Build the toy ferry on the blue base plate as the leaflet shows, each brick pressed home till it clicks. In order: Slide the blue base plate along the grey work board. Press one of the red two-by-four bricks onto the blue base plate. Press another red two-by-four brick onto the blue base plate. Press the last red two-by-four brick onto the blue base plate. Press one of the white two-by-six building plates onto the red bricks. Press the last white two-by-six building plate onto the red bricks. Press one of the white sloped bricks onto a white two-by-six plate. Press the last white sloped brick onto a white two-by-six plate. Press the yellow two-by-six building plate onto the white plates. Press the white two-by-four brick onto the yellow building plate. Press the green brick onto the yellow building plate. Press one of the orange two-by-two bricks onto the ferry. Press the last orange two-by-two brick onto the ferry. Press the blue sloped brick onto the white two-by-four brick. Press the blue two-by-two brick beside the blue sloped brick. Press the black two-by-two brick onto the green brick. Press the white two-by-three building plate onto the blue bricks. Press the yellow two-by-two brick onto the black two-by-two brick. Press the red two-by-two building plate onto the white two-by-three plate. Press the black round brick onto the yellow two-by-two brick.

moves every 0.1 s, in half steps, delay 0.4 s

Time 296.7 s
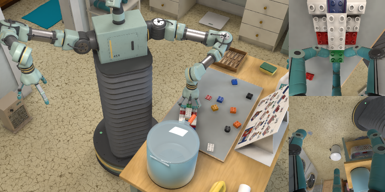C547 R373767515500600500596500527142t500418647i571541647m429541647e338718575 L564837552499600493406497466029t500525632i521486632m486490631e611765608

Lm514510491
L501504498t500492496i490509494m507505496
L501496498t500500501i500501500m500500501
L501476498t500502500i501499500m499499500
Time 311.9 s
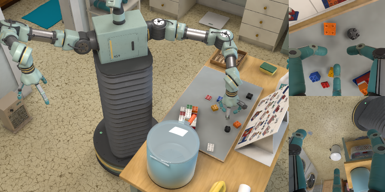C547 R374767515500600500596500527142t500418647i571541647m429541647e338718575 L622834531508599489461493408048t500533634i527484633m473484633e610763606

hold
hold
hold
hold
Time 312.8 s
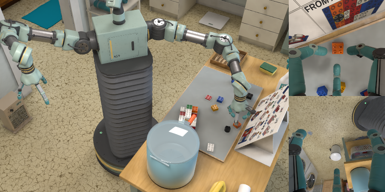C547 R374767515500600500596500527142t500418647i571541647m429541647e338718575 L629837527510599487459492409048t500533634i527484633m473484633e609765603

L498522503
L501510503
hold
hold
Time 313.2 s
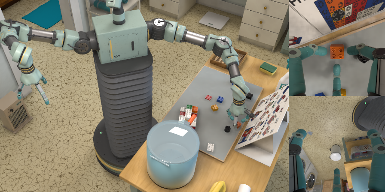C547 R374767515500600500596500527142t500418647i571541647m429541647e338718575 L629845526510599487459492409048t500533634i527484633m473484633e608768601

hold
Lt500497499i496502500m504502500
Lt500496499i496503500
Li496503500m505503500
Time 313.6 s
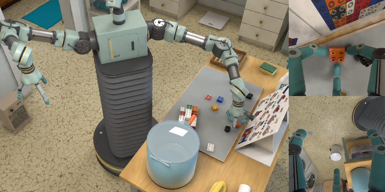C547 R374767515500600500596500527142t500418647i571541647m429541647e338718575 L629847526510599487459492409048t500533634i527484633m473484633e608769601

Li496503500m505503500
Lt500498500i496502500m504503500
Lt500494500i496502500m505503500
Li498501500m505503500
Lt500500499i501500500m505502500
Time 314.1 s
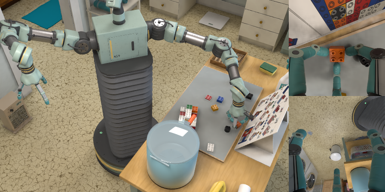C547 R374767515500600500596500527142t500418647i571541647m429541647e338718575 L629847526510599487459492409038t500529633i523487633m478487633e608769601

Lt500501499m505502500
Li500501499m505503500
Lm505503500
Lt500497500i498501499m501501499
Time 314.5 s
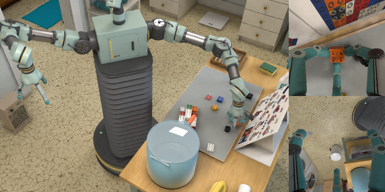C547 R374767515500600500596500527142t500418647i571541647m429541647e338718575 L629847526510599486459492409031t500526634i521487633m483490633e608769601

Lt500495498i495503497m502501497
Lt500493497i493505496m504502496
hold
Li493506496
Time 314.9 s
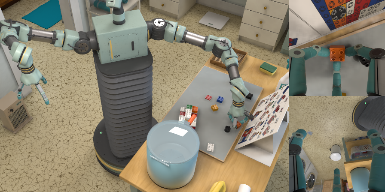C547 R374767515500600500596500527142t500418647i571541647m429541647e338718575 L629847526510599487459492409029t500527633i522487633m487493633e608769601

hold
Lt500494497m505503497
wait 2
L483478508500496500500t500493497i492507496
L463460516500492500500
L429444526498482499500m505503497
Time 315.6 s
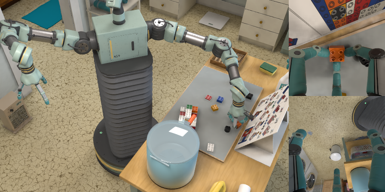C547 R374767515500600500596500527142t500418647i571541647m429541647e338718575 L629847526510599487459492409028t500526633i521487632m487492632e608769601

L399442538498474499500i492508495
L377446545498466499500t500492496
L369452546498462499500i491509494m506503496
L366460547500458500500
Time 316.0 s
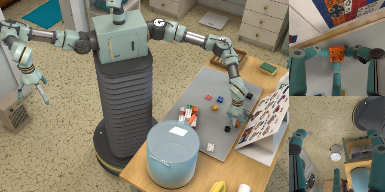C547 R374767515500600500596500527142t500418647i571541647m429541647e338718575 L625843528511599487461492408027t500526633i521487633m488492632e609766604

L365464546500456500500t500491495
L364468547500454500500
L362472549500454500500
L362476549501456498500
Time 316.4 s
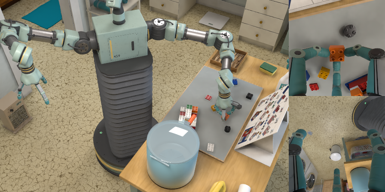C547 R374767515500600500596500527142t500418647i571541647m429541647e338718575 L605835535514598488480491403027t500526633i521487633m488493632e611763610

L364480547501458498500
L370488545501464498500e473504419
L381496542500470500500
L406506535500478500500
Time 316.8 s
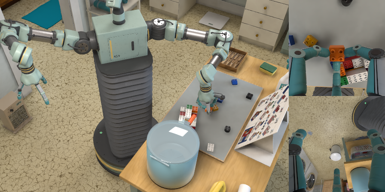C547 R374767515500600500596500527142t500418647i571541647m429541647e338718575 L583830543518598491506490401027t500526633i521487633m488492632e610763605

L431512526500484500500
L463512516
Li492510494m505503497
L497502505
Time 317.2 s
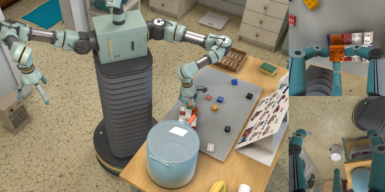C547 R373767515500600500596500527142t500418647i571541647m429541647e338719575 L563828549520598495524490403027t500526633i521487633m488492632e607764595

hold
hold
hold
L499510497497502498500
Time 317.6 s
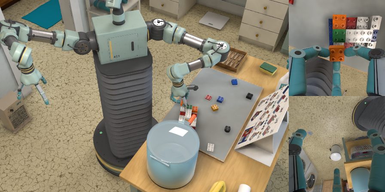C547 R373767515500600500596500527142t500418647i571541647m429541647e338719575 L554830552521598496531490405027t500526633i521487633m488492631e603766588

L500522493495502494500m504503498
L500534493
L502534497
L502530501498502499500
L503522502
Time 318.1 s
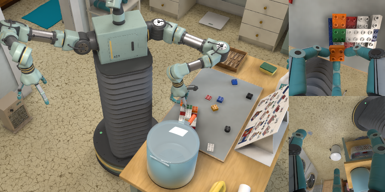C547 R373767515500600500596500527142t500418647i571541647m429541647e338719575 L554832552522598495530489405027t500526633i521487633m488492632e603767588

L503512502
L506506502
L504502501t500493496i494508496m500501500
L503500499
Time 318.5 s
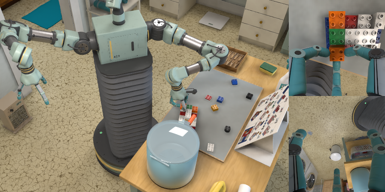C547 R373767515500600500596500527142t500418647i571541647m429541647e338719575 L554837551523597494529487405027t500526633i521487633m489493632e602770587

L503500499
L504500501
L503500502t500492496i493509495m501501499
L502500504t500492495i492510494m502502498
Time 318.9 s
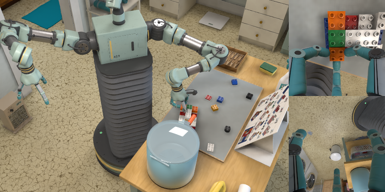C547 R373767515500600500596500527142t500418647i571541647m429541647e338719575 L555838551523597493529487405027t500526633i521487633m488493632e602771588

L499500504t500491495m503502498
hold
L501500503
L501502503
L501506503
L501508503
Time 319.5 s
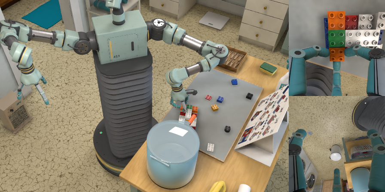C547 R373767515500600500596500527142t500418647i571541647m429541647e338719575 L555838551523597493529486405027t500526633i521487633m488493632e602771588

hold
L502508504m502501500
hold
hold
L501502503t500495497i495506497m501501499
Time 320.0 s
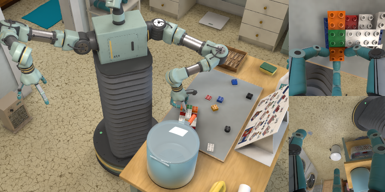C547 R373767515500600500596500527142t500418647i571541647m429541647e338719575 L555838551524597493529486405027t500526633i522487633m489493632e602771588

L501496503500500500500t500500501i499500500m500500499
L501484503t500502500i501499500m499499500
L501470503500502500500t500503500i503498500m497498500
L503458507501510506500t500504500i504498500m496498500
L507454515505524511500t500506500i506497501m489494500
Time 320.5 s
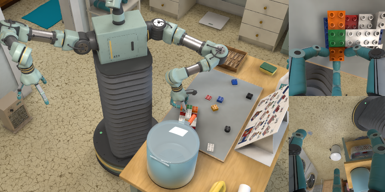C547 R373767515500600500596500527142t500418647i571541647m429541647e338719575 L555838551524597493529486405027t500526632i522487633m489493632e602771588

L515468525511542520500t500503500i503499500m488493500
L520484531516558526500t500501500
L523496533520568528500t500499500m494497500
L522500532518568527500
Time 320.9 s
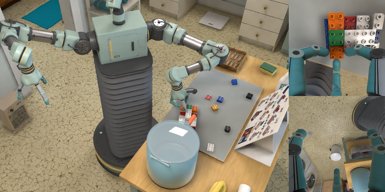C547 R374767515500600500596500527142t500418647i571541647m429541647e338719575 L555835551523597492527486405032t500528633i524485633m487491632e603769588

L516504523513548521500t500499500
L507508512
L502512504
L499516502500498500500
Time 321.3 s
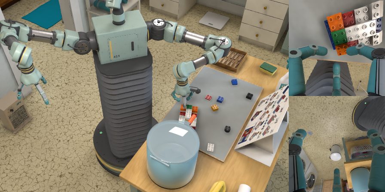C547 R373767515500600500596500527142t500418647i571541647m429541647e338719575 L557831555509600496499496400045t500531633i527484633m475485632e608766599

L499520502
L499526502
L500528500
L500530500
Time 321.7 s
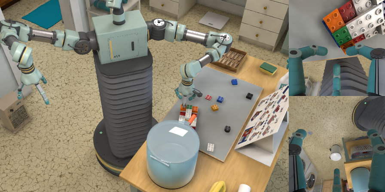C547 R374767515500600500596500527142t500418647i571541647m429541647e338719575 L559833558499600500479500402045t500530633i527484633m474485632e610765605

L501526503t500503503
L501522506503500499500t500504505
hold
Lt500506508
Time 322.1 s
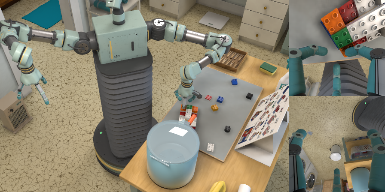C547 R373767515500600500596500527142t500418647i571541647m429541647e338719575 L558836557500600499480499402043t500528629i527484633m474485632e610767605

Lt500507509
Lt500508509
L502498511t500512511i501500500m498499501
L501462516t500513511m498499500
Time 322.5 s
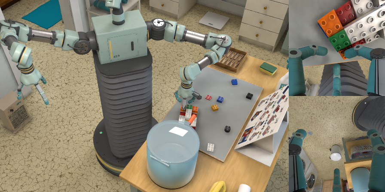C547 R373767515500600500596500527142t500418647i571541647m429541647e338719575 L558837556500600498479498402042t500526627i527484633m474485632e610768605

L514442522504496501500t500514511
L534442525503492499500m499500500
L564458541503480499500t500497497
L591476562502468501500t500493494
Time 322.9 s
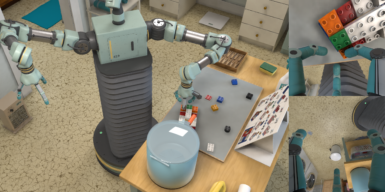C547 R373767515500600500596500527142t500418647i571541647m429541647e339719575 L558836557500600498480498402044t500528630i527484633m474484633e610768605

L614490578500456500500t500493494
L625500586500446500500t500496497
L630506586500440500500t500499500
L631508585500436500500
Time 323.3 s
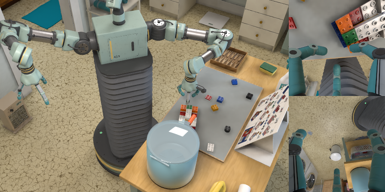C547 R373767515500600500596500527142t500418647i571541647m429541647e338719575 L567828563500600500489500401050t500536636i527484633m472484633e612762617

L628510585501434498500
L628510585501432498500t500499499
L628512585501430498500
L628514585500430500500
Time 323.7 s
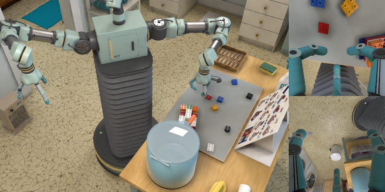C547 R374767515500600500596500527142t500418647i571541647m429541647e338719575 L586828575499600500518500402048t500532633i527484633m472484633e613760637

L628516585500434500500e479494563
L628516585500438500500e482500551
L623518582499444497500
L618518579499452497500
